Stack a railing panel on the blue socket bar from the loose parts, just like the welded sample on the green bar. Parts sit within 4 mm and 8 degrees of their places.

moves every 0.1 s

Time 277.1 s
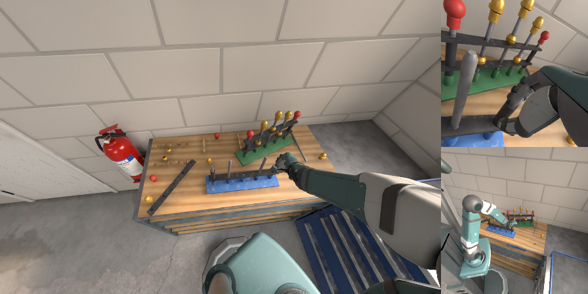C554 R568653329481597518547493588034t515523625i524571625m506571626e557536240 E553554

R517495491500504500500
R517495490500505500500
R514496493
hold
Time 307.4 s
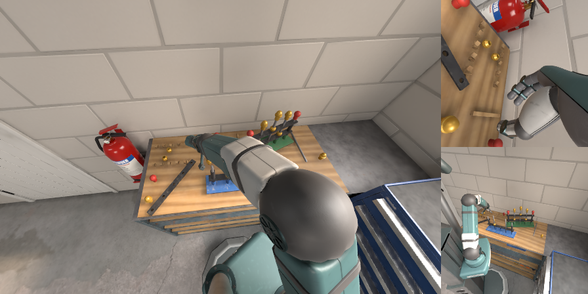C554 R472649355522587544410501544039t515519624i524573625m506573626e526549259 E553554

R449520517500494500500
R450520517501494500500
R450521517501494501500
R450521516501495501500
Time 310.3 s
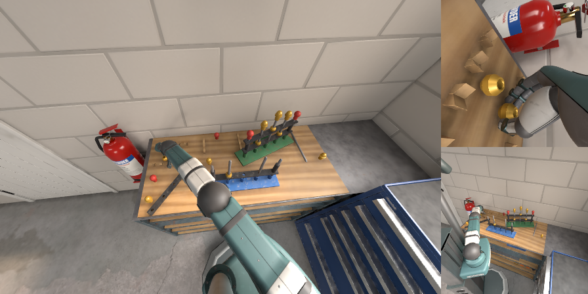C554 R422684373514587548404500528026t515523624i524562626m506565625e497608278 E553554

R504476498t501509498
R510476496500501500500t500506499i500498500m500497500
R523475492500502500500t500504499i500498500m500498500
R535475488500503500500t499501501i500497500m500497501
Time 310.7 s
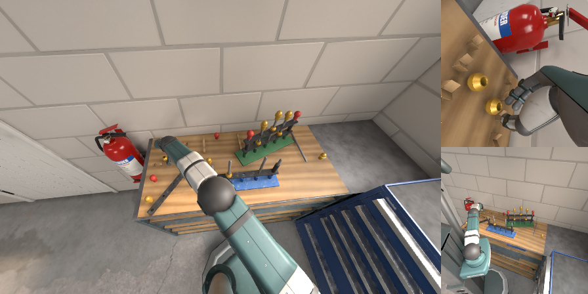C554 R425675372514586548404500529016t516531623i523561625m506562624e500594277 E553554

R543475485500504500500i500496500m500497500
R546476484499504500500t500501501m500496500
R547477484499504499500t500503500i500496500m500496500
R548478485499504499500t500504500i500496500m500496500
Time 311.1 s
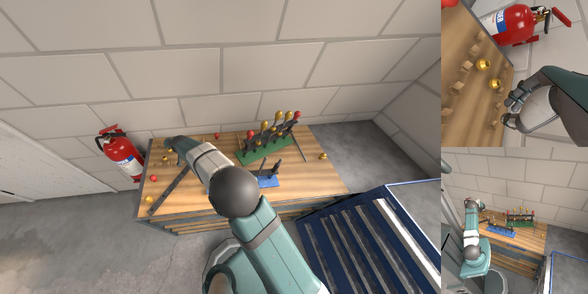C554 R445664365517586548406499535010t515532624i524556625m506557625e509571272 E553554

R548477485499505499500t500504500i500496500m500496500
R548477484499505500500t500504500i500496500m500496500
R548478484499506500500t500504500i500497500m500496500
R549478484499506499500t500504500
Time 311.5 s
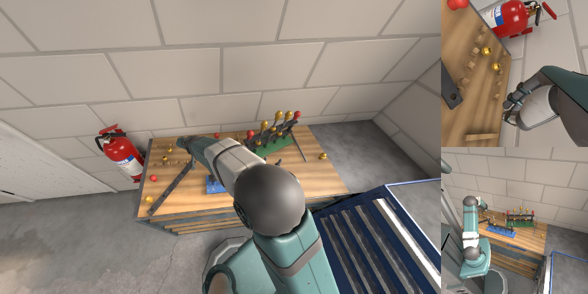C554 R464654358520586546409499541000t515537624i524552625m506553625e520556264 E553554

R549478485499506499500t500504500
R548477485499506499500t500504500i500499500
R548477485499506499500t500504500
R549478485499507499500t500502499i500498499m500499499
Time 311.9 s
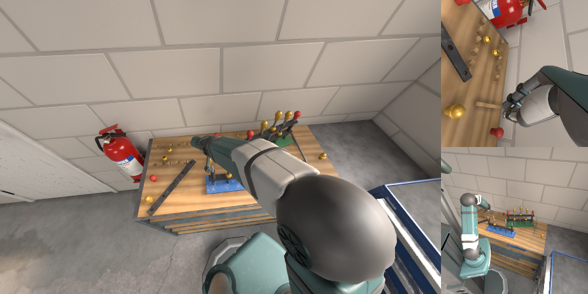C554 R482646352524587544412500548000t515540624i524551626m506551625e531545254 E553554

R549478485500507500500t501507497i499495498m500496498
R549478485500508500500
R549478484499508499500t500503499i499498500m500498500
R549478484499508499500
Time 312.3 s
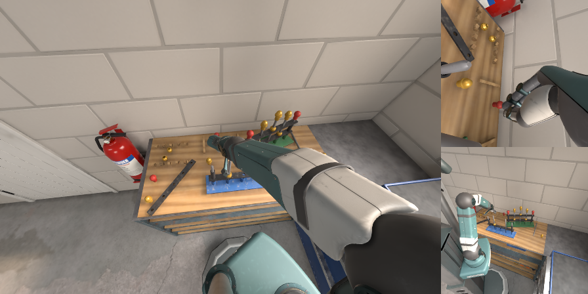C554 R504636344528587541418499558000t515542623i524550625m506550624e540537241 E553554

R550479484499509499500
R550480485499509499500
R551481484499510499500
R550481484500510500500
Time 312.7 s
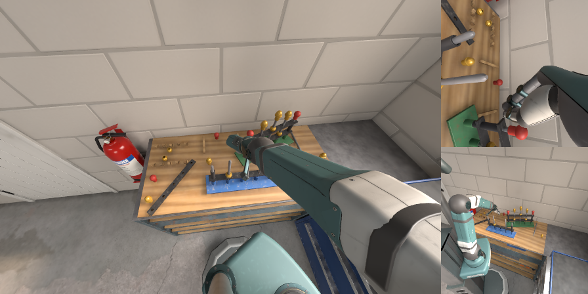C554 R524628336534587537426500567000t515541624i523550626m506550625e548533228 E553554

R550484483500510500500
R548487484500510499500
R541491487500509499500
R531495490500507499500
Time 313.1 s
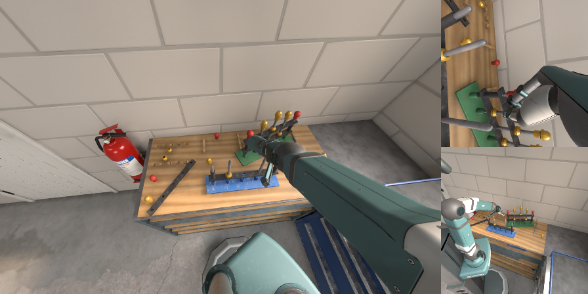C554 R542622330538587532436499577000t515541624i523550626m506550625e551532216 E553554

R519503494
R510508498
R505508500500501500500
hold
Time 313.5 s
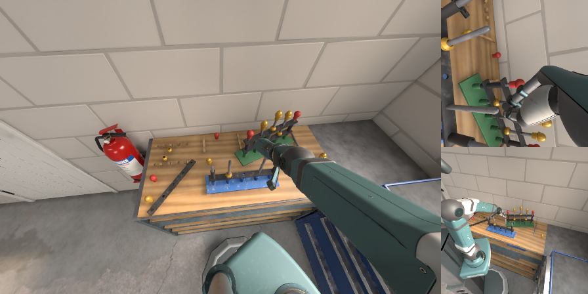C554 R547624328540586531439500579000t515541624i523550626m506550625e551532215 E553554

hold
hold
hold
hold
R498494501t500501500i500501500m500501500
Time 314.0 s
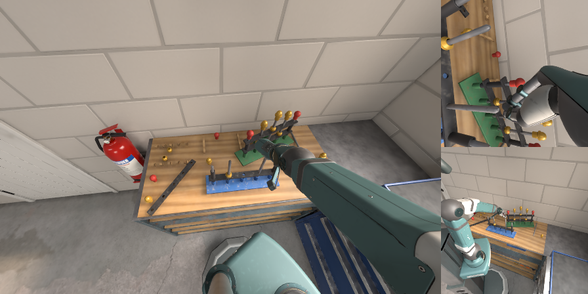C554 R547624328540586531439500579000t515541624i523550626m506550625e551532215 E553554

R495491502500499500500t500492501i501510501m500510501
R485496506500496500500t500483500i501520500m501521501
R473504510500493500500t500480500i500517499m500520500
R462511515500491500500i500516499m500515500
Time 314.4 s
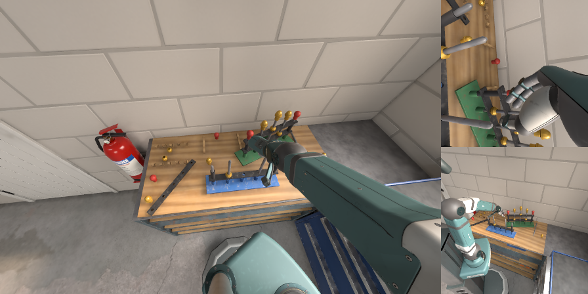C554 R539624331538586534434500575028t515525624i524567625m507569625e551532217 E553554

R454515518500490500500
R450516519500489500500
R448517518500490500500
R448518517500490501500m500501500
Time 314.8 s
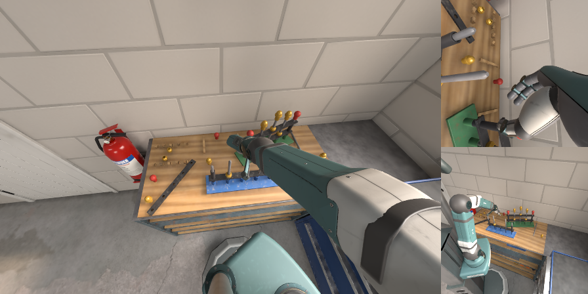C554 R519630339533586538424501565039t515520624i524574625m506573626e547534231 E553554

R449519517501491501500
R449519517501491500500
R448519517500491500500
R448519517500492501500
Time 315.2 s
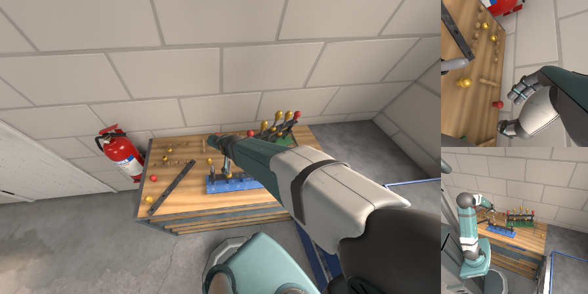C554 R499638347528586542416501555039t515520624i524574625m506574626e539538244 E553554

R448520517501493501500
R449520516501493501500
R449520516500493500500
R449520516500493500500
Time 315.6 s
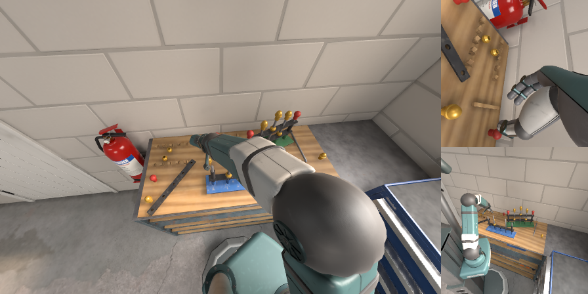C554 R478647354524587544411501546039t515520624i524574625m506574626e529547256 E553554

R449521516501494500500
R449521516501494501500
R450521516501494501500
R450521516500495501500
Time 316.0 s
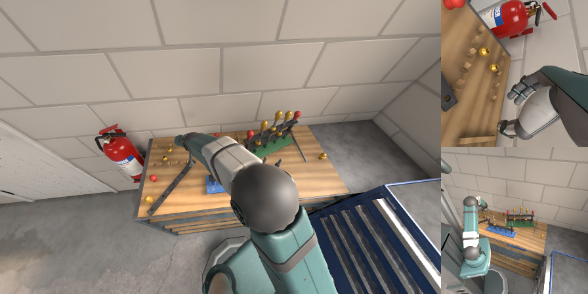C554 R457656362520586546408501538039t515520624i524574625m506574626e517559266 E553554

R450521516500495501500
R450521516501495500500
R451521516501495500500
R452522516501496501500
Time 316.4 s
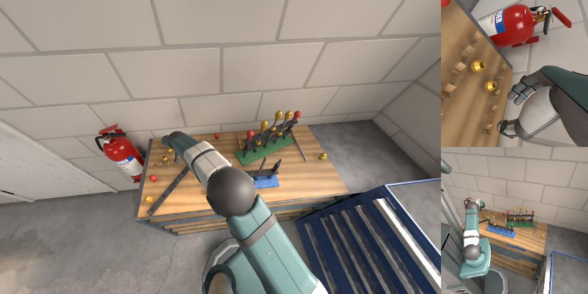C554 R437664369517587547405501532039t515520624i524574625m506574626e506576274 E553554

R454522515501496501500
R463519512
R473516508500498501500
R485515504
